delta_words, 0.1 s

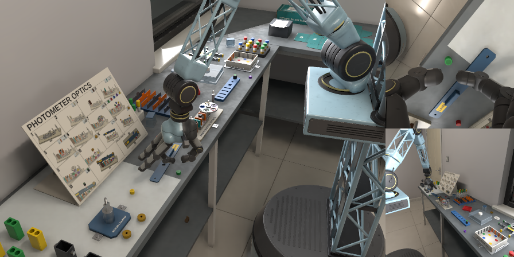R -61 833 993, -6 100 -2, -98 -7 -20, 19, tips 0 -22 158, 30 123 159, 0 20 160, -30 119 162. Base. Camera 888, -1 58 82, 100 1 0

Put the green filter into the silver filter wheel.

R down 5 tipaway 0 close 1t500500500i500502498m500499500r500506494 B500500500
